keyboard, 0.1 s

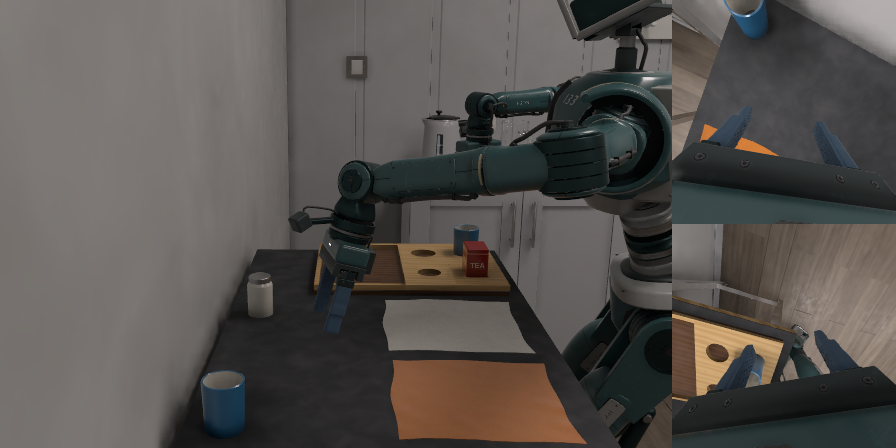R 353 390 1842, -1 100 0, 88 0 48, 82. L -14 420 1062, -27 96 -9, -19 3 98, 86. Base. Camera 543, 0 25 97, 100 0 0

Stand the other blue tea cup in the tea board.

L> a17 f3 s17 q2 j1
